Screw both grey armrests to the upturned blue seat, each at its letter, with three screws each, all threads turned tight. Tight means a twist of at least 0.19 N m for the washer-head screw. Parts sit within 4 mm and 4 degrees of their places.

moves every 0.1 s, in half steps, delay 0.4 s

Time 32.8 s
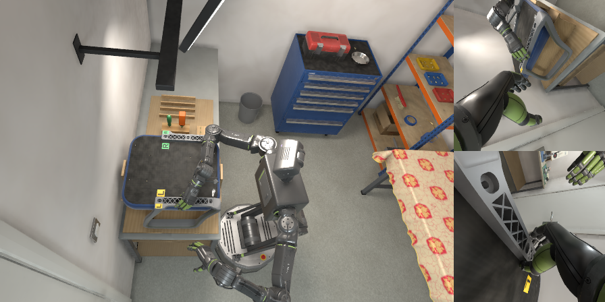C558 R488862390439579500501501400045t514515625i521575626m504575625r488564620l472585610e526839486 L509838313443581491514499401073t515497625i521409626m504409625r487409622l473408608e598833275

R520476502t500495500l499503499
R534456503
R544442502
R552434503r500501500
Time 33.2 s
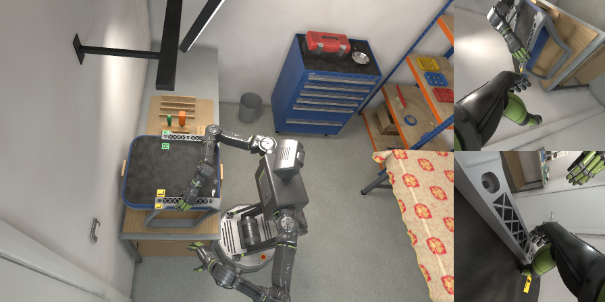C558 R488862390439579500501501400062t515507624i521584626m504584625r488582622l473590609e526839486 L509838313443581491514499401073t515497625i521409626m504409625r487409622l473408608e598833275

R556428501
R552432501
R542446502
R530462503
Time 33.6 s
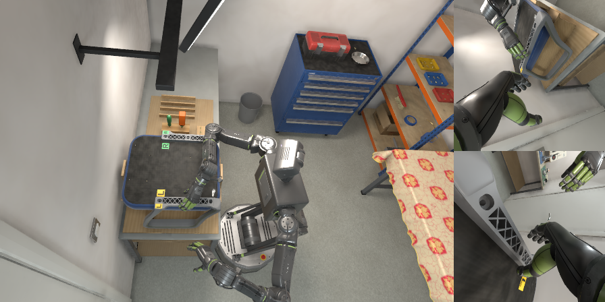C558 R494854390439579500501501400073t515503624i521590626m504590625r488590621l472593608e525835485 L509838313443581491514499401073t515497625i521409626m504409625r487409622l473408608e598833275

hold
R504494502
hold
hold
